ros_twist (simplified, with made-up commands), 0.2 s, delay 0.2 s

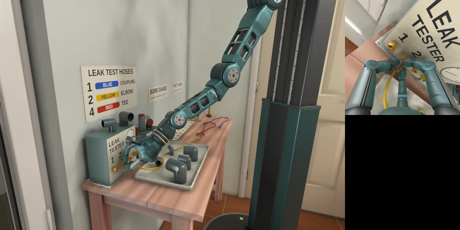R 629 50 861, 62 -45 -64, -37 -89 27, 10, tips 0 -15 149, 9 5 149, -11 7 147. Base. Camera 650 740 1211, -26 -94 -24, -96 27 1

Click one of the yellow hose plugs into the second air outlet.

twist: {linear: {x: -0.003, y: -0.001, z: 0.005}, angular: {x: 0.00, y: 0.00, z: 0.00}}
gripper: {position: 0.010}
thumb: {thumb_x: 0.000, thumb_y: 0.000, thumb_z: 0.000}
index: {index_x: 0.000, index_y: 0.000, index_z: 0.000}
middle: {middle_x: 0.000, middle_y: 0.000, middle_z: 0.000}
cmd_vel: {linear: {x: 0.000, y: 0.000}, angular: {z: 0.00}}
